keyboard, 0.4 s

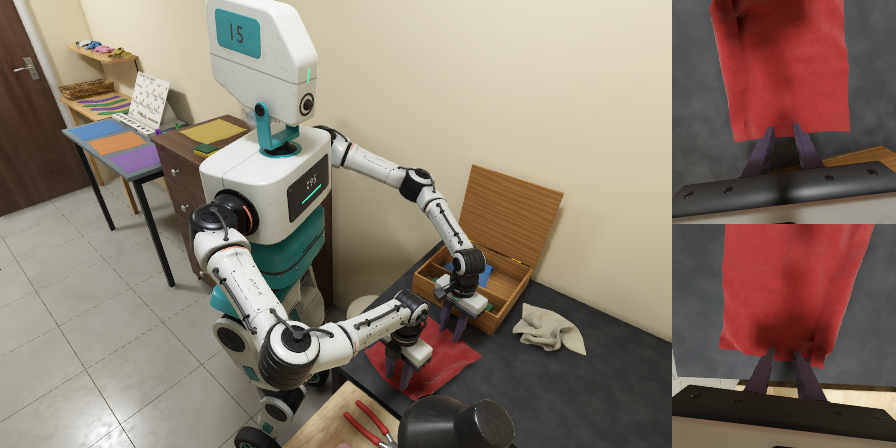R 150 864 554, -1 100 0, 67 1 -74, 34. L 319 862 698, -1 100 1, -66 -1 75, 34. Base. Camera 883, 0 58 82, 100 0 0

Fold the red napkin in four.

R> f7 L> a1 f7
